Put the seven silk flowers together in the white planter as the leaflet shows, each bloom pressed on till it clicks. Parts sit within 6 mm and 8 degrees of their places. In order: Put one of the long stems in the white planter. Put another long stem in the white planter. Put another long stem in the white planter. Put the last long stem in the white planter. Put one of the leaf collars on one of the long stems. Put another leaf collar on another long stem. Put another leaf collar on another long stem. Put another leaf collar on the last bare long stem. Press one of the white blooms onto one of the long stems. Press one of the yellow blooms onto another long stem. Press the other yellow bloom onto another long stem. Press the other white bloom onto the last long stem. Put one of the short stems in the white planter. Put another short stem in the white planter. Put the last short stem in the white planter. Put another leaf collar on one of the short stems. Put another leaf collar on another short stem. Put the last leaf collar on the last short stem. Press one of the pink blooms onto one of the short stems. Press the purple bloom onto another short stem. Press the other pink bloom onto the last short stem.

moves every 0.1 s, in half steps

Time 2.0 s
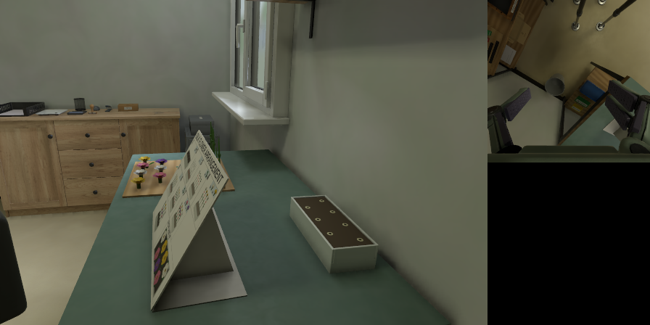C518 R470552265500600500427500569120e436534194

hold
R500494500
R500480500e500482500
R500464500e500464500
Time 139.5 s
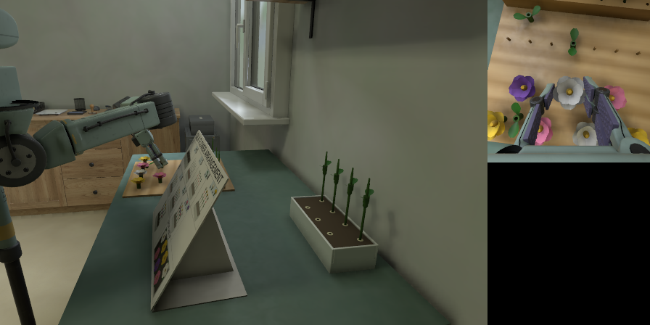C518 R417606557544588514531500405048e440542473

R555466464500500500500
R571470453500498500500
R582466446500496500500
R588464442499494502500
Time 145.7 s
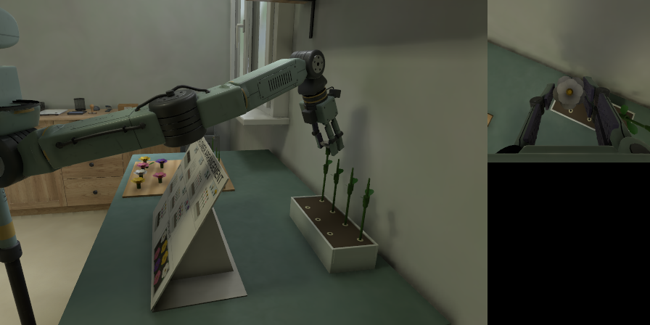C518 R562563470538589525556500417048e468534404

R500500500
R502506501
R502508501
R500506500
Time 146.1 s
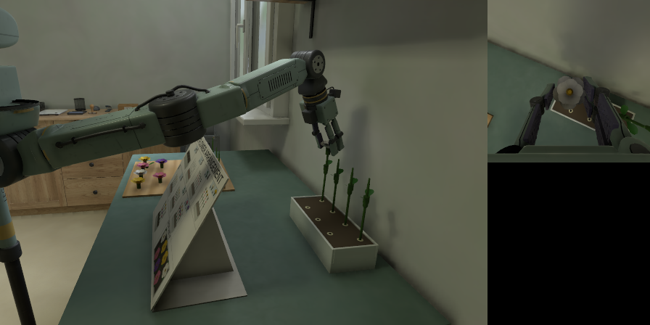C518 R562563470538589525556500417048e468534404

hold
R500502500
hold
R500502500500500500510
R501502498500500500503
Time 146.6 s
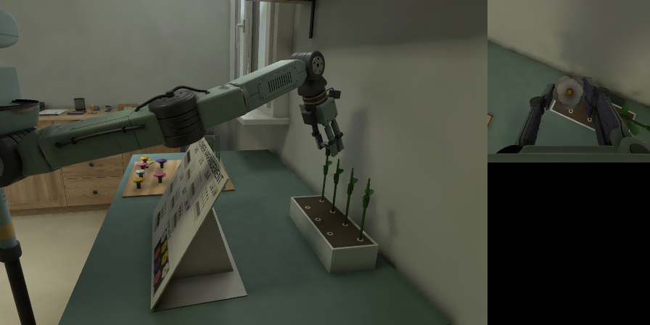C518 R562564470538589525556500417048e468535404

R500502500500500500506
R500500500
R500498500500500500514
hold
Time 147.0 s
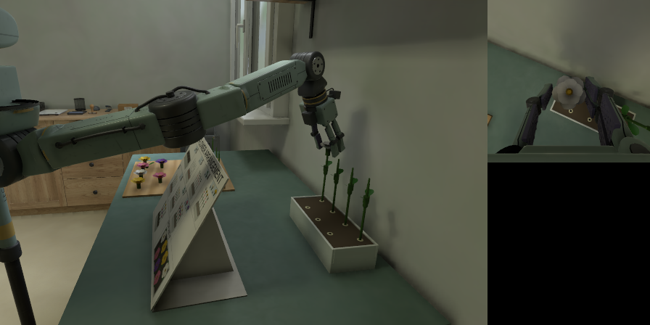C518 R562564470538589525556500417056e468535404

R500500500
hold
R500498500
R496488499
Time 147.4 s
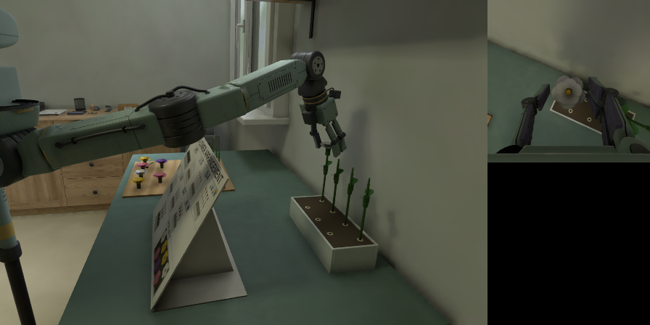C518 R562564470538589525556500417066e468535404

R492476497
R491462495
R489452494
R477456500
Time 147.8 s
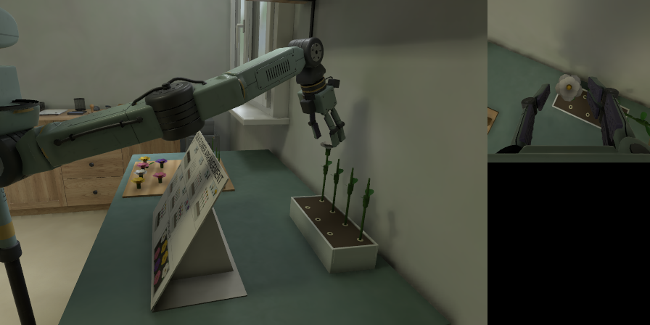C518 R559555469538589525556500417066e467531403

R462468512
R444484527
R426494542500502500500
R412500552500504500500
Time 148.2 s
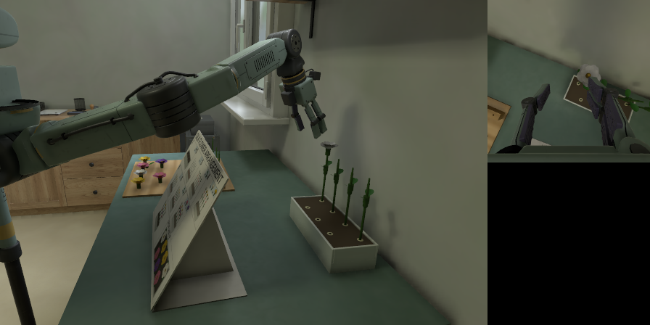C518 R548552474539589525555499417066e466528397

R408500553499504502500e495494483
R407500555499504502500
R406500556499504502500
R404500556499504502500
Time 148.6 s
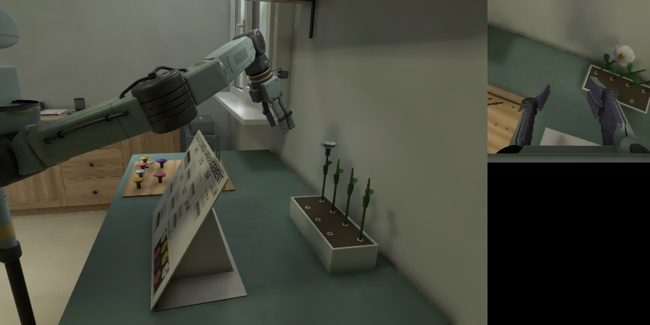C518 R525552487540589523552499415066e464525395

R405502554502506501500
R404500556502506501500
R406500556499506502500e503498533
R404500558499508502500e509510548
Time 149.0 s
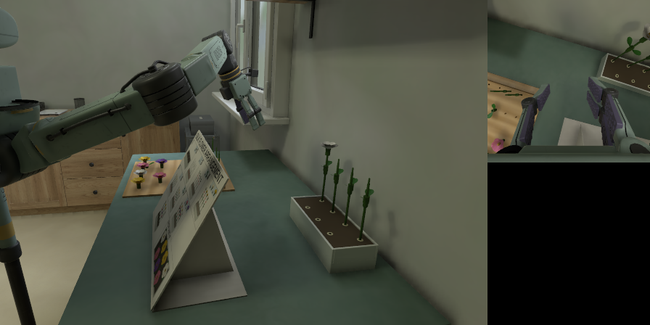C518 R504552499541589522548499412066e464522399

R407502554499508502500e503502546
R404502551500508500500e496486547
R402502551500508500500
R403512541500508500500
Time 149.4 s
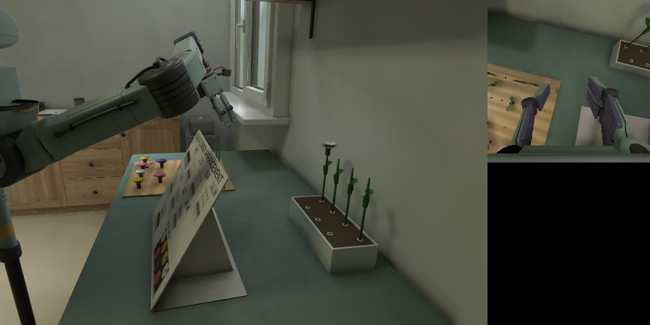C518 R483552510543588519542499409066e463521409

R408528527499506502500
R412544516502506501500
R411554513502508501500
R411558513500506500500
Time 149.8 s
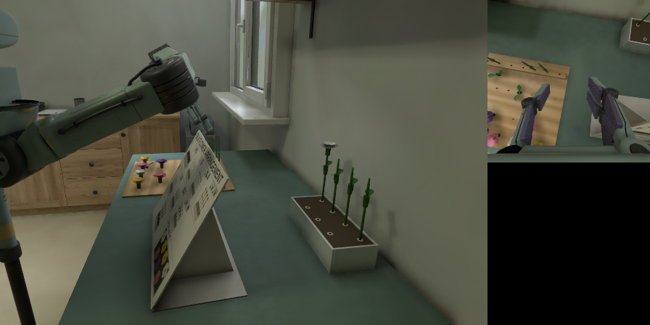C518 R463562513544588517537500407066e463520415

R409562513499506502500
R409562513499506502500
R411560513499506502500e496516556
R409560513500506500500e493518563
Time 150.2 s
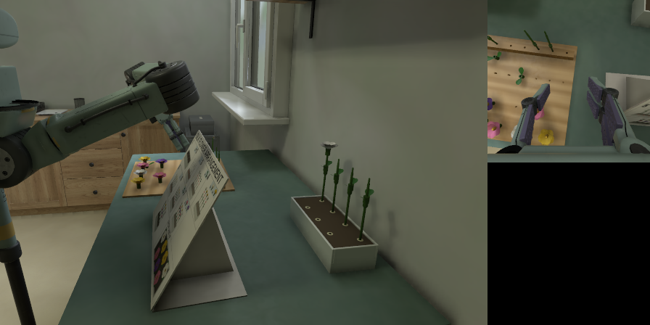C518 R446574515544588515533500406066e461522426

R411560512500504500500
R409560513499502502500
R409560513499502502500
R409560513
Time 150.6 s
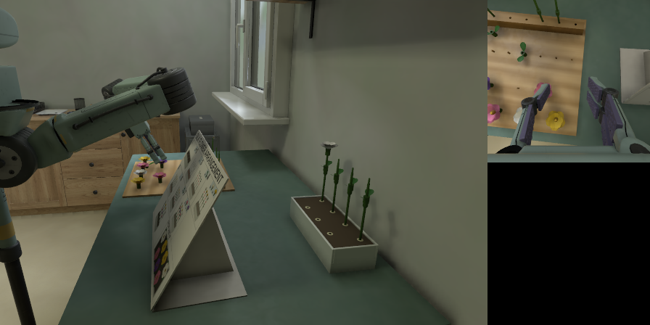C518 R426587518545588514530500405066e458525441

R413558512
R420554512e468514567
R431544510e465506558
R451530506
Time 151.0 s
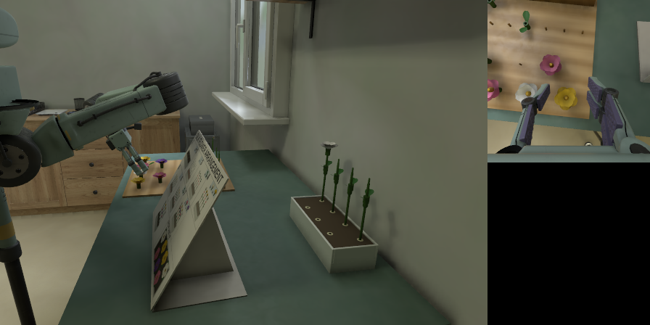C518 R407600520545588514530500405066e450528456

R473518503
R487510502
hold
hold
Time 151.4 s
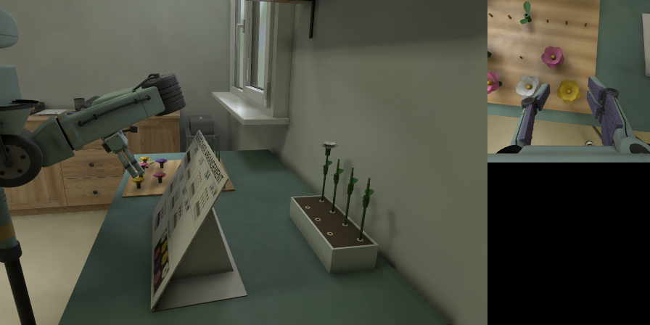C518 R404602520545588514530500405066e448529459

hold
R500510500
R500520500
R499528502
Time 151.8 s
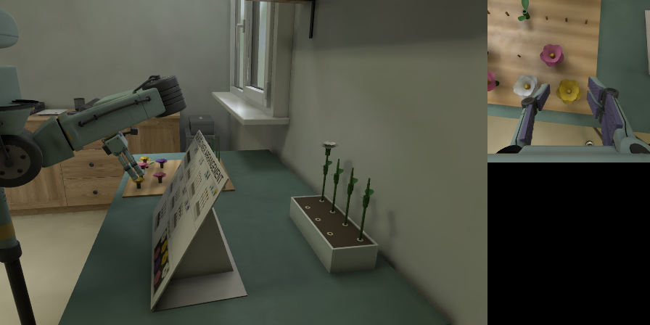C518 R404604520545588514530500405066e449530460

R501534503
R502536501
R500534500
R498526499
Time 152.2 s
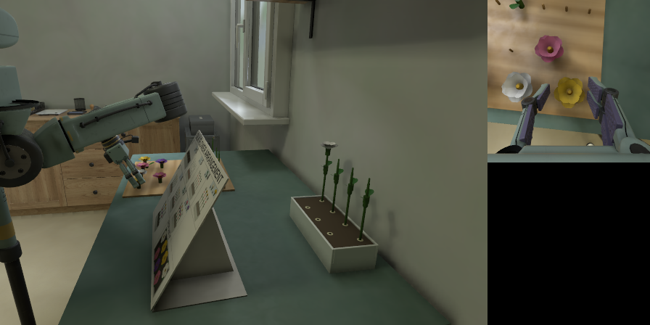C518 R404612521545588514530500405066e449534461

R500520500
R500512500
hold
hold
R500500500500500500460
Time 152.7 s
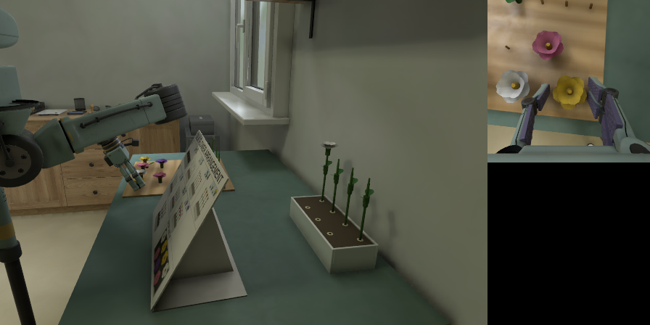C518 R404614521545588514530500405066e449536462

R500500500500500500460
R500500500500500500460
R500500500500500500460
R500500500500500500460
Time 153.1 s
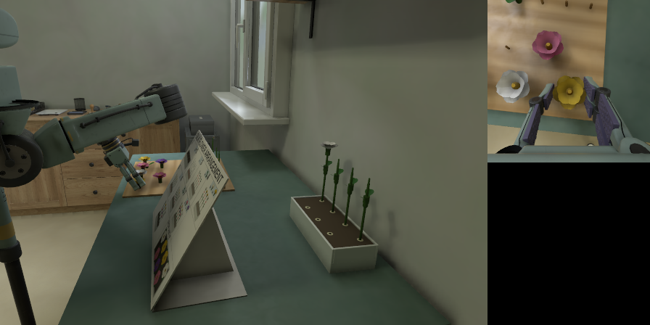C518 R404614521545588514530500405050e449536462

R500500500500500500490
R500500500500500500490
R500500500500500500490
hold
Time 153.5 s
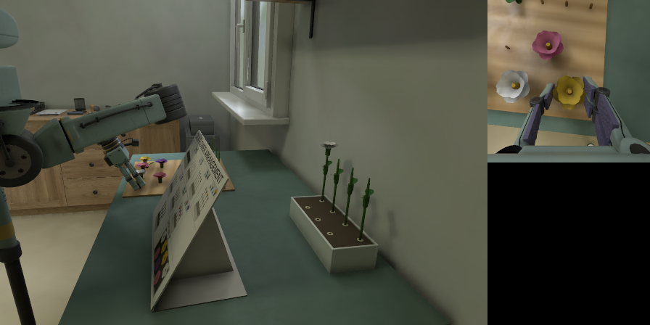C518 R404614521545588514530500405049e449536462

hold
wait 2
R500488500
R500474500
R503458499
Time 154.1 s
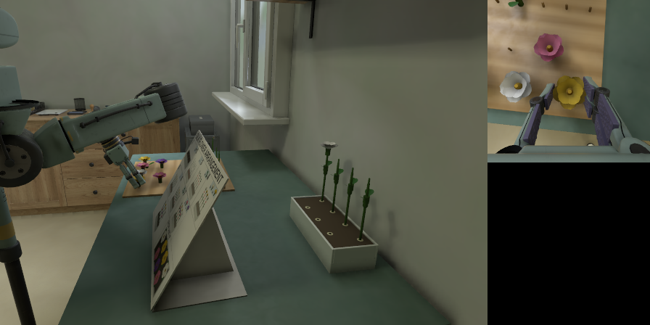C518 R404611521545588514530500405048e449534461

R511448498
R535446491
R558448484
R577446480500498500500
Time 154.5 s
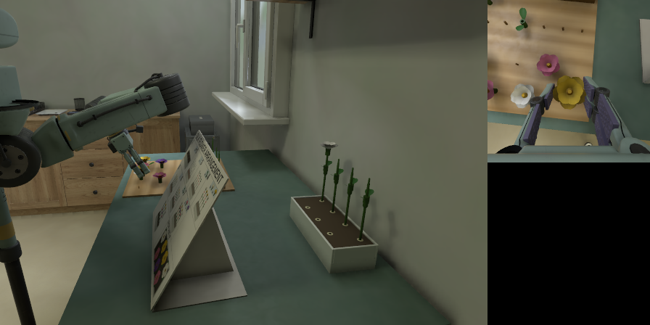C518 R410601519545588514530500405048e452528453

R584444478500496500500
R589442476500496500500
R589442476500496500500
R591440476501494498500e523488415
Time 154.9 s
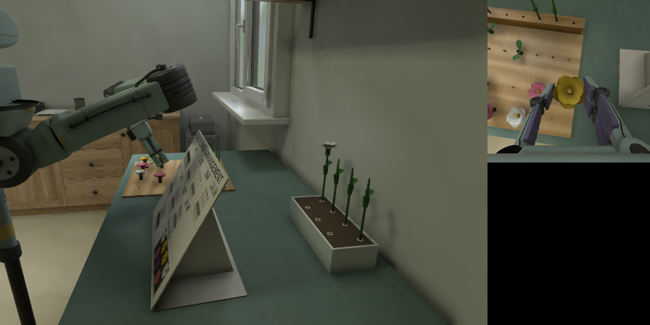C518 R430587514543589516534501406048e460522434

R588442478501494498500e526516424
R590442478500494500500e525526428
R591444476498492499500
R588444478499492497500
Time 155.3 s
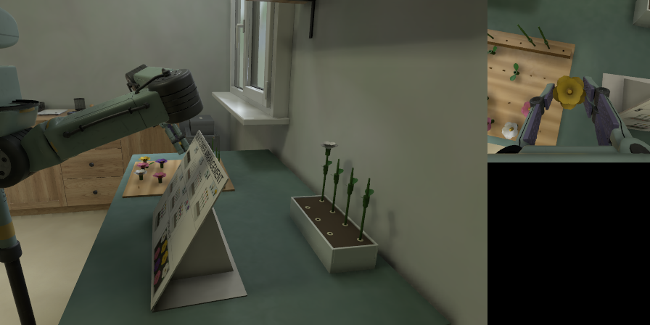C518 R450575509542589518539500408048e464525417

R588440478501492498500
R588442478500492500500
R588444478500492500500
R581448480501492498500
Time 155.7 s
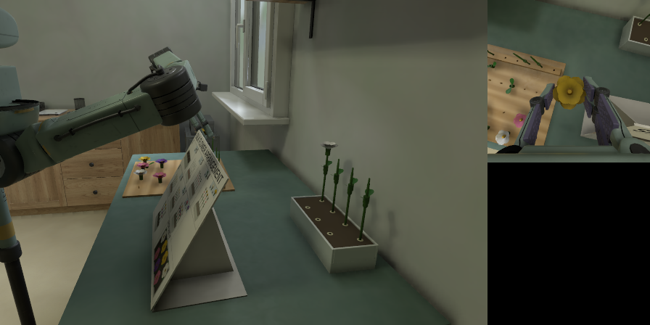C518 R467564505541589520544500410048e465524405

R570456480501494498500
R562472475501496498500
R559488465501494498500
R570496452500494500500
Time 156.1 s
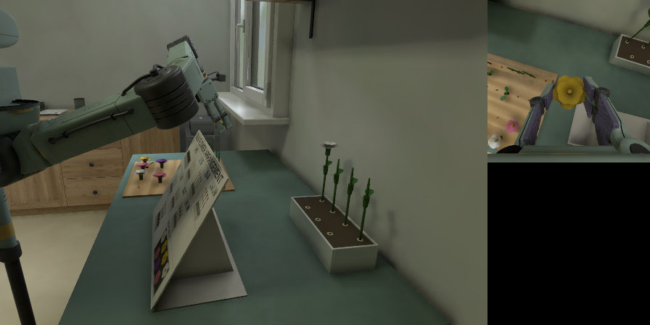C518 R483556499541588523549500413048e464524398

R580500441500494500500
R583502438500494500500
R586500437501494498500e499532449
R586500437501494498500
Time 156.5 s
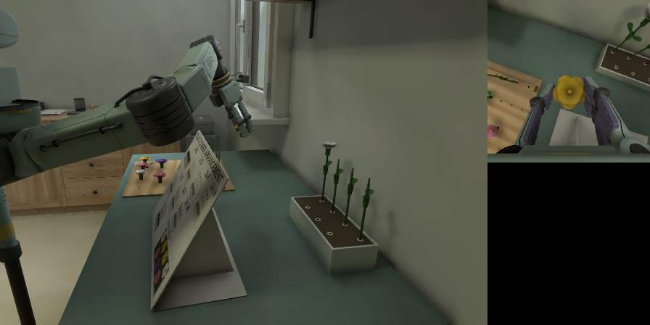C518 R502555486539588525553501415048e464530386

R586500437500496500500
R588500435500496500500
R588500435
R589502433
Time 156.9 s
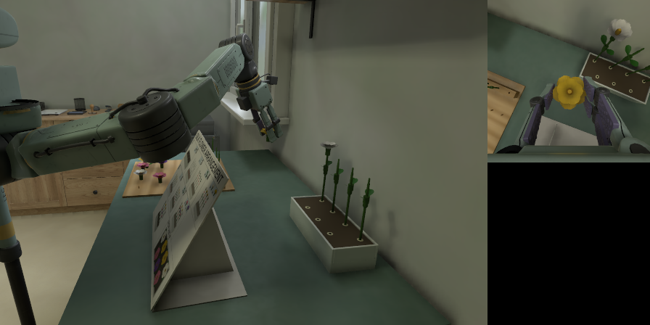C518 R519555474538588527556501417048e463534379

R584500436
R576500440
R562500450
R542500466
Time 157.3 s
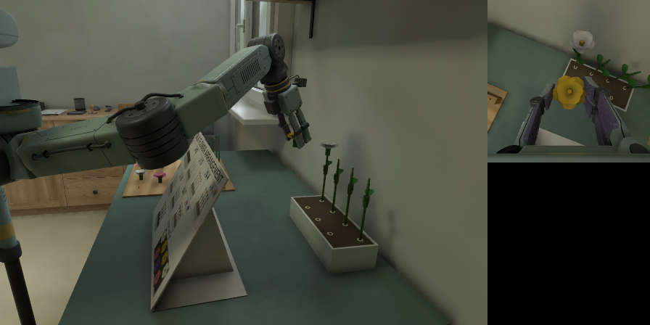C518 R537556460538588527556501417048e463536377

R524500479
R512500489
R506500496500498500500
hold
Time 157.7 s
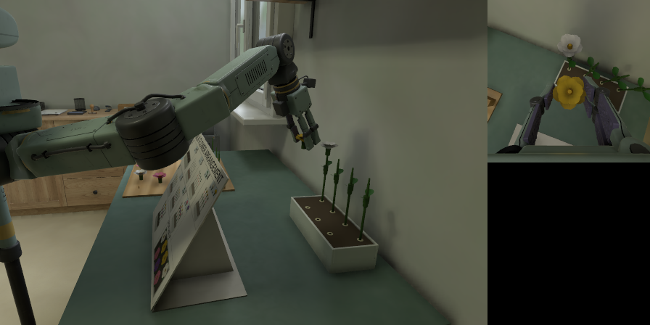C518 R541556457538588527556501417048e463536377

R499498502500500500500
hold
R500500500
hold
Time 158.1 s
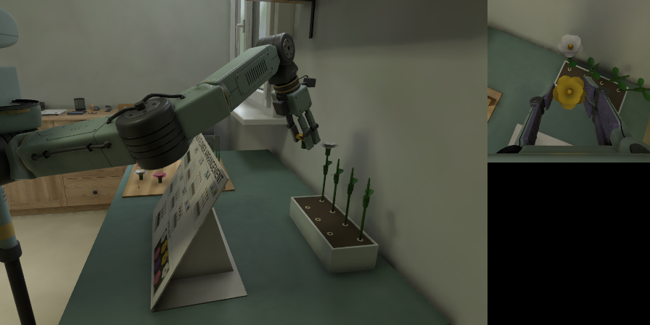C518 R541555457538588527556501417048e463536377

R510502497
R523502495
R544504490
R562506486
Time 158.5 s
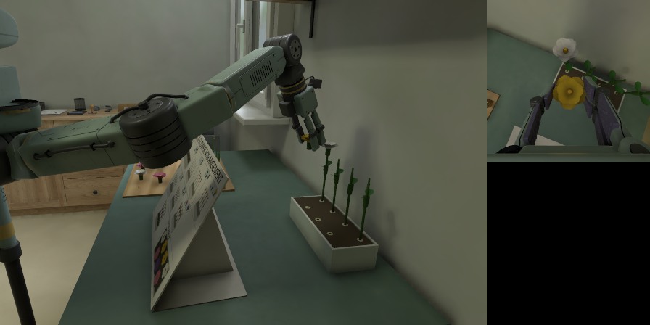C518 R546556455538589527556501417048e464536380

R574508483
R575508484501502498500
R560508487
R542508489
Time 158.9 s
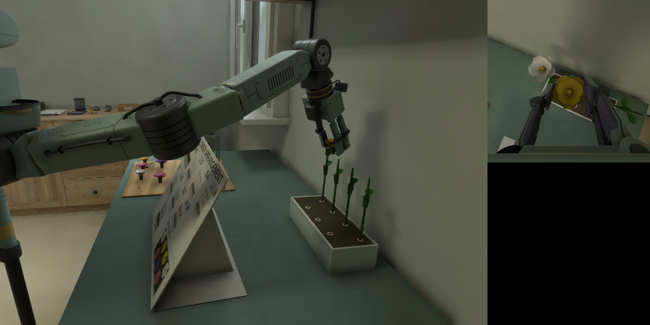C518 R560558453538589527556502417048e467536390

R523510495
R509512499
R503514499
R501514498
